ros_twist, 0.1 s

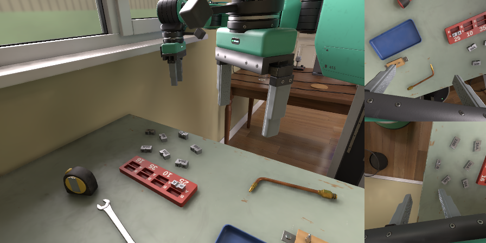R 645 -248 993, 0 6 -100, 60 80 5, 52. L 674 162 1051, 0 0 -100, 0 -100 0, 110. Camera 866 408 1192, -30 -84 -46, -93 36 -5

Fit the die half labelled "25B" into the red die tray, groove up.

right_twist: {linear: {x: 0.008, y: 0.020, z: -0.044}, angular: {x: 0.08, y: 0.00, z: -0.70}}
right_gripper: {position: 0.052}
left_twist: {linear: {x: 0.000, y: 0.000, z: 0.000}, angular: {x: 0.00, y: 0.00, z: 0.00}}
left_gripper: {position: 0.110}
